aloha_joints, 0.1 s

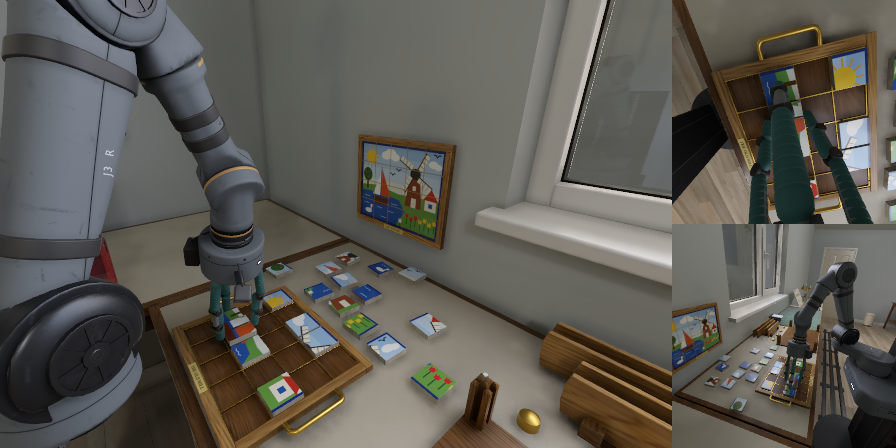R joints 35 -60 14 139 -136 -27 62, 413 89 42, 2 28 -96, 91 40 13, 61. Torso joints 630. Base. Camera 218 -410 431, 63 68 -37, 73 -68 -1
[0.620, -1.044, 0.244, 2.431, -2.365, -0.472, 1.090, 0.48, 0.630, 0.000, 0.000, 0.000]

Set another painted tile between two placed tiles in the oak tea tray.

[0.637, -1.062, 0.272, 2.431, -2.330, -0.446, 1.037, 0.44, 0.631, 0.000, 0.000, 0.000]
